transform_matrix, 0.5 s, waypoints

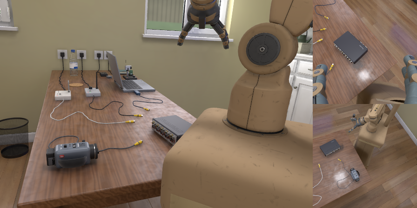R 224 -183 381, 9 -68 -73, -98 -18 5, 106, tips 0 -63 122, 10 62 123, -10 62 123. Camera 63 483 402, 38 -88 -30, -91 -41 6
matrix: 0.171 -0.981 0.088 0.224 -0.712 -0.185 -0.677 -0.183 0.681 0.053 -0.730 0.381; gripper: 0.106; thumb: 0.000 -0.063 0.122; index: 0.010 0.062 0.123; middle: -0.010 0.062 0.123

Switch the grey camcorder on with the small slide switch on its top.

matrix: 0.627 -0.740 0.246 0.310 -0.590 -0.656 -0.471 -0.140 0.510 0.151 -0.847 0.357
